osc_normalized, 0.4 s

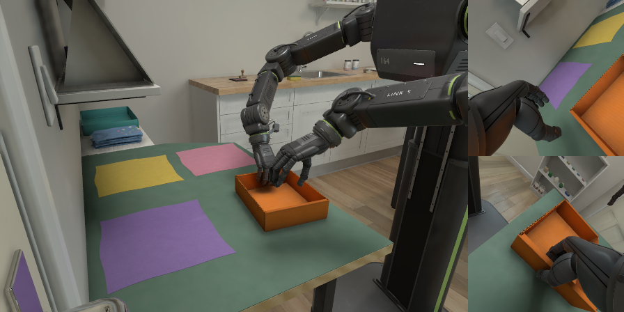R 457 -104 25, 3 -17 -98, -13 98 -18, 5, tips 14 31 104, 18 49 105, 3 49 105, -10 48 101, -23 46 91. L 504 135 144, 19 -2 -98, -98 9 -19, 48, tips 13 -9 105, 18 -70 105, 3 -70 105, -10 -70 102, -23 -72 92. Base. Camera 768 672 435, -24 -90 -37, -97 26 -1

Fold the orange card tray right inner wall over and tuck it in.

[0.000, 0.000, 0.000, 0.000, 0.000, 0.000, 0.70, 0.004, -0.063, 0.016, 0.003, 0.048, 0.008, -0.003, 0.044, 0.008, 0.008, 0.020, 0.000, 0.005, 0.023, 0.003, 0.000, 0.000, 0.000, 0.000, 0.000, 0.000, -0.21, 0.000, 0.000, 0.000, 0.000, 0.000, 0.000, 0.000, 0.000, 0.000, 0.000, 0.000, 0.000, 0.000, 0.000, 0.000, 0.000, 0.000, 0.000]
